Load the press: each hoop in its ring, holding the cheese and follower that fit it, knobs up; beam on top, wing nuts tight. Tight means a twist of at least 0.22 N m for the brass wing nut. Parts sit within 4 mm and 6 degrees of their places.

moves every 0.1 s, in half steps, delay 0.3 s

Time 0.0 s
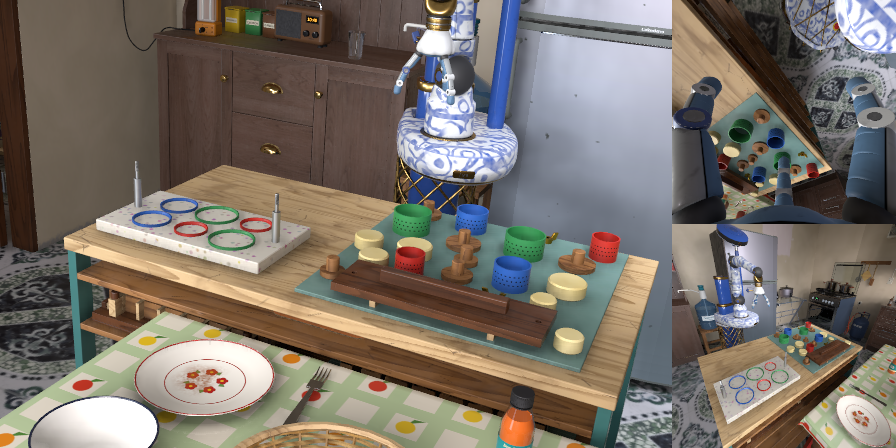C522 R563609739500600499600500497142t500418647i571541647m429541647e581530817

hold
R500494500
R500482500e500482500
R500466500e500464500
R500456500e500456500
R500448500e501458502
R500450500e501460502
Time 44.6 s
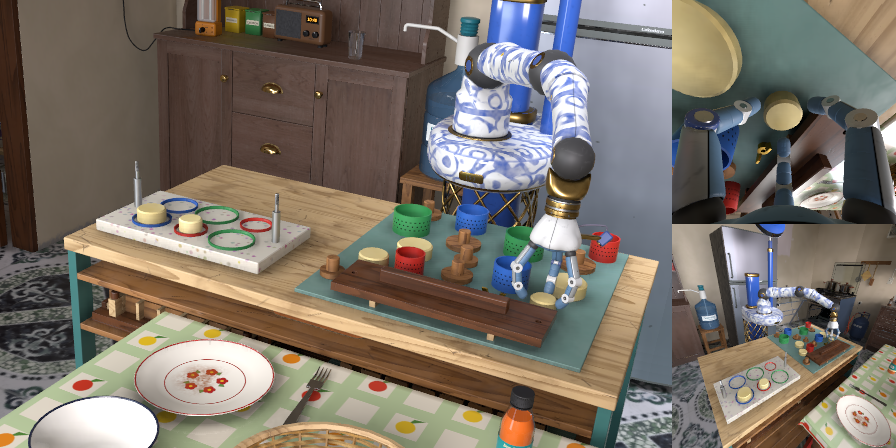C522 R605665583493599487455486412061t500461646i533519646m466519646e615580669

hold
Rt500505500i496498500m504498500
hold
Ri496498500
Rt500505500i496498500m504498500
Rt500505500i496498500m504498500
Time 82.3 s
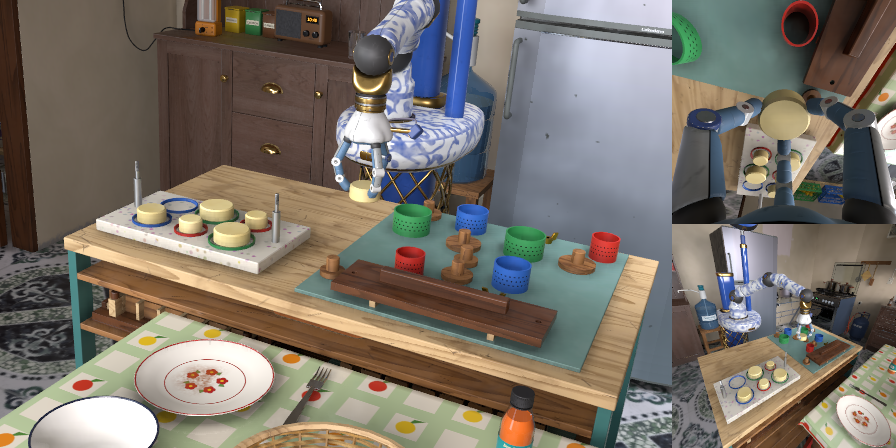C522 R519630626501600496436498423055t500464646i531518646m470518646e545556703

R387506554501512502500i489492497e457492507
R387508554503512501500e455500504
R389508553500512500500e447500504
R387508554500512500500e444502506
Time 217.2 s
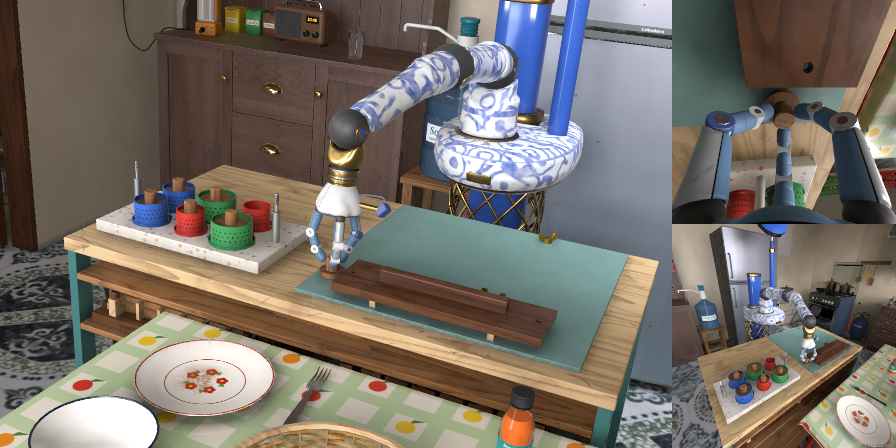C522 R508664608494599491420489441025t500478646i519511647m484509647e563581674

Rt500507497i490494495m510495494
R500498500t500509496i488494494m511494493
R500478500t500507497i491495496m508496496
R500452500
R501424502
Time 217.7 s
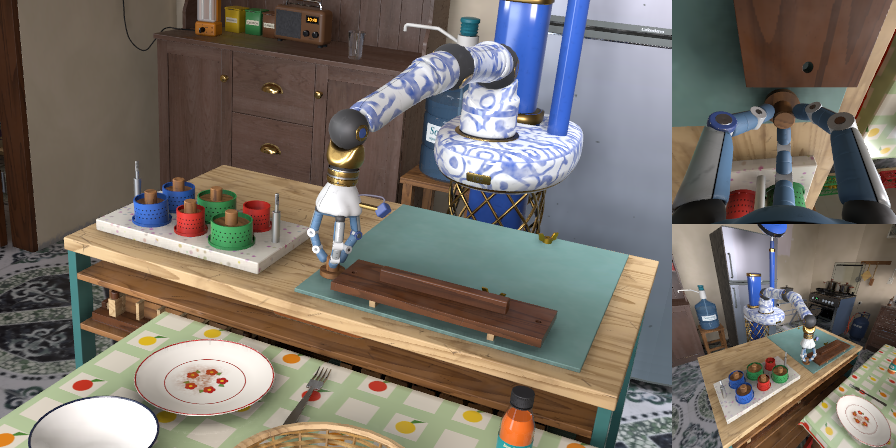C522 R508664608494599491420489441022t500479646i517510647m486508647e563581674

R498406504
R482396520500498500500
R462398540t500507497i490494495m509495495
R442420564t500508497i489493495m510494495
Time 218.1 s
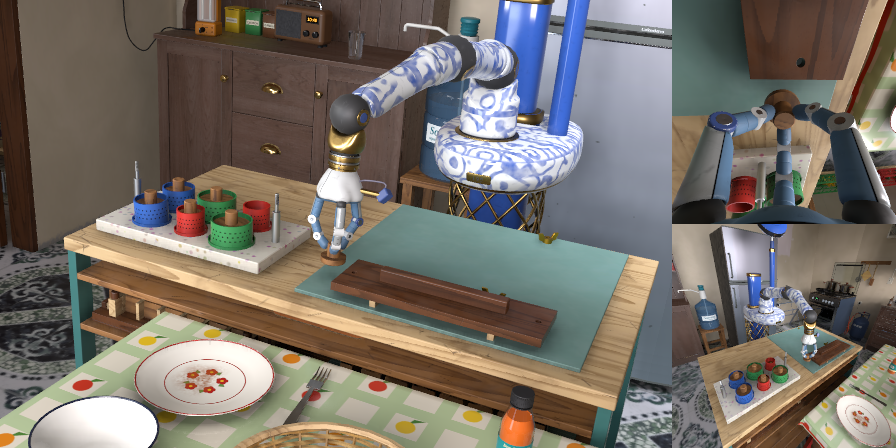C522 R508654608494599490420489441021t500480646i517510646m486508646e564576675

R425448582t500509496i488493494m511493494e471464532
R415466589e464478532
R413474593502498499500
R413478593
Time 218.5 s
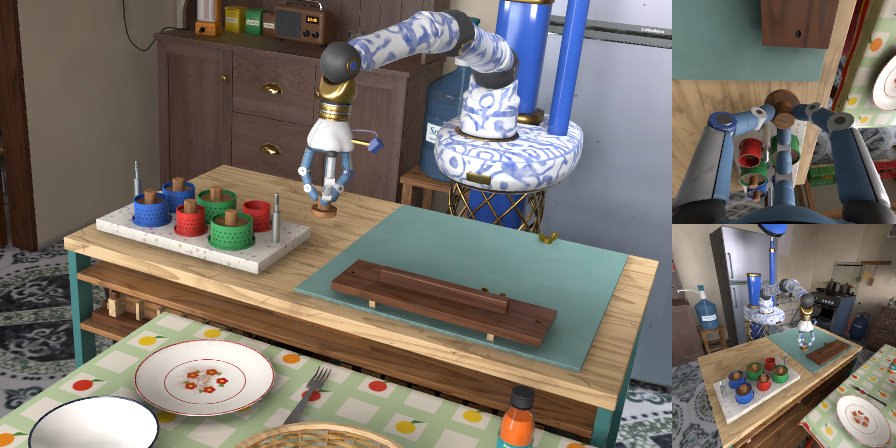C522 R500633617493599490421489440021t500480646i517510646m486508646e561564680

R413486590
R421512583
R434540571
R460560541500498500500
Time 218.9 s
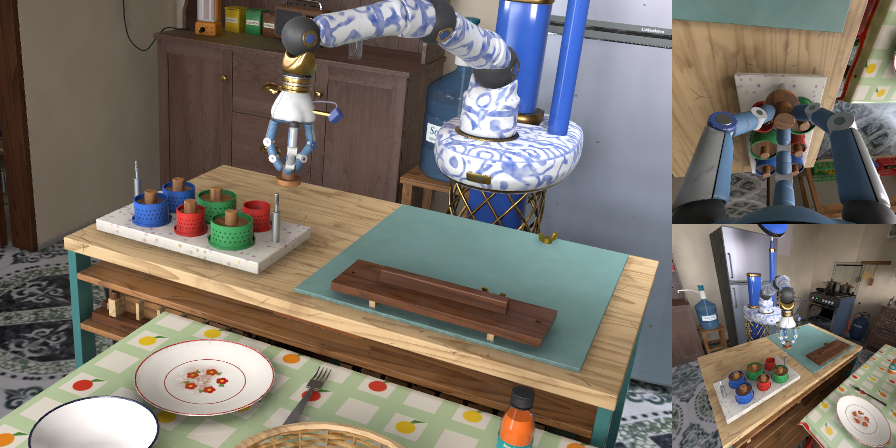C522 R481627637494599490421490439021t500480646i517510646m486507646e551560688

R482568517t500506498i492494496m507496497
R496558505m508496496
R501542502t500508497i491493495m509495496
R502522499499500503500i490493494m510495495
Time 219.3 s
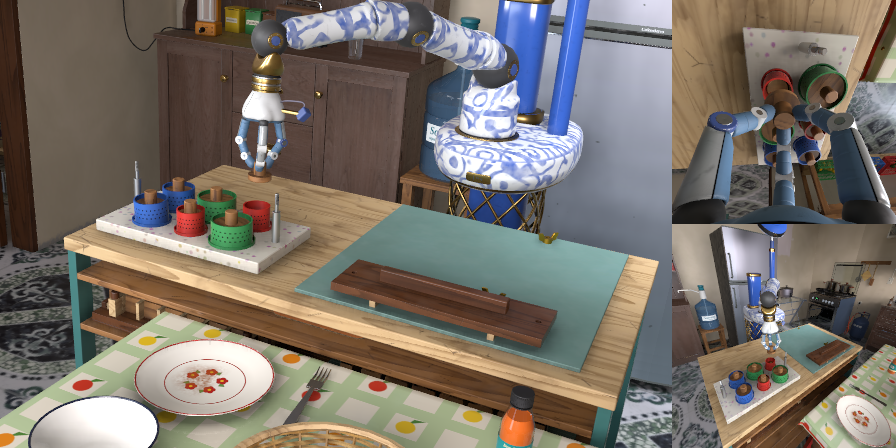C522 R467634651495599490422490439021t500480646i517510646m486507646e542565695

R500510500t500509496
hold
hold
hold
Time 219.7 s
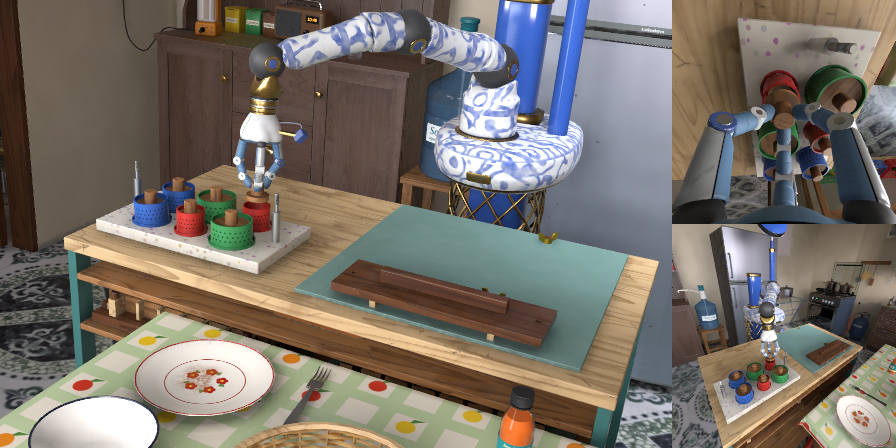C522 R466644652494599490422489438021t500480646i517509646m486507646e541568694

Rt500509496i489493495m510494495
hold
hold
R498506497502500496500i489492494
R496514498506500494500
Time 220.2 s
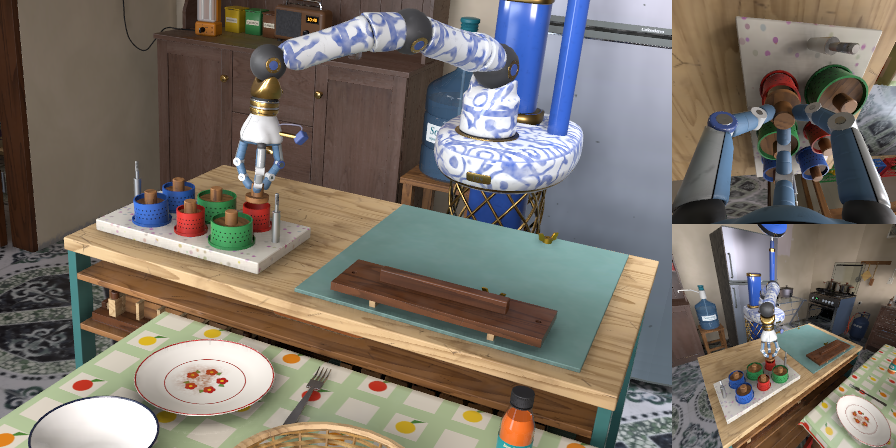C522 R466644652494599490422489438021t500480646i517509646m486508646e542568694

R497522499506500494500
R499524498504500495500
R500526500
R498524501
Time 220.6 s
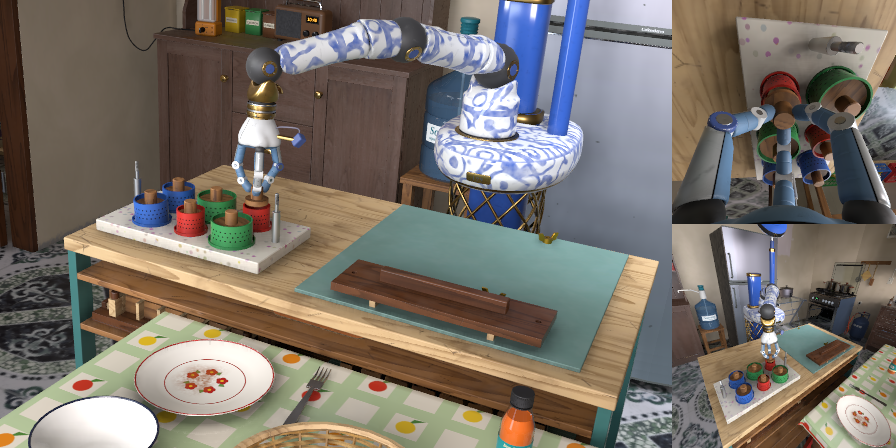C522 R466647652496600493422493438021t500480646i517509646m486508646e539572695

R500512500
R500504500
hold
hold
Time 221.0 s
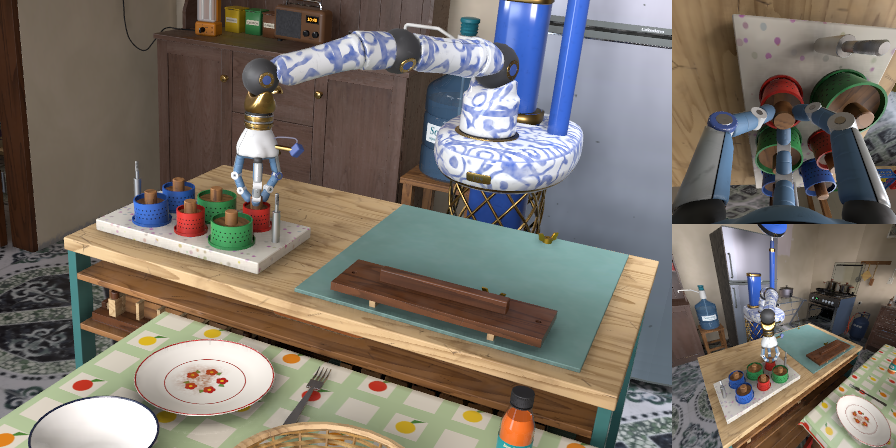C522 R466652651498600494422495438021t500480646i517509646m486508646e537579695

Rt500505498i494496498m505497498
Rt500501500i499500500m501500500
Rt500499500i501500500m499501500
Rt500498500i501501500m498501500
Rt500498499i502501499
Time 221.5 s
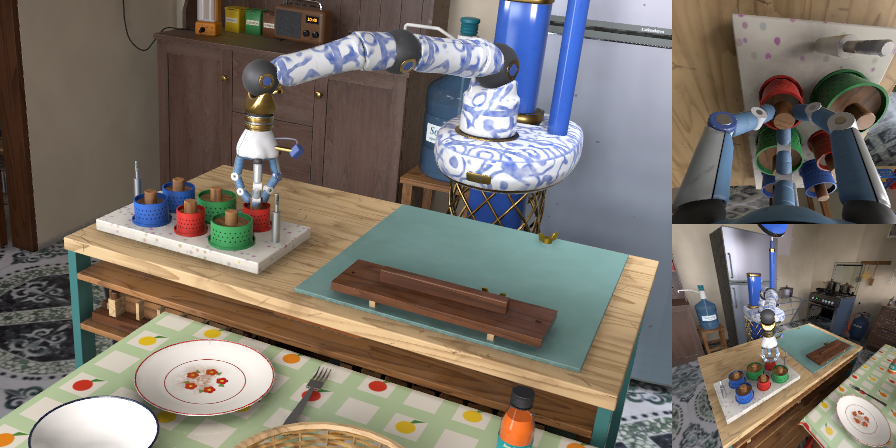C522 R466652651498600494422495438021t500480646i517510646m486508646e537579695

Rt500497500i502501500m498501500
Rt500492500i507504500m490506500
Rt500491500i508505500m488507500
Ri507504500m490506500
Rt500497500i504503500
